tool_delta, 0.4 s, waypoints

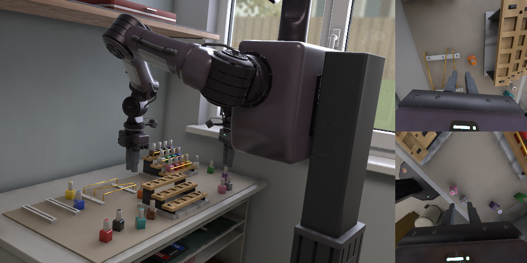R 144 353 1350, 0 100 0, -33 0 94, 29. L -190 361 1210, 0 100 0, 72 0 -70, 19. Base. Camera 470, 2 18 98, 100 -9 0

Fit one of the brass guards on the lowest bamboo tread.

R500500500 L466446522500500512500 B500500500
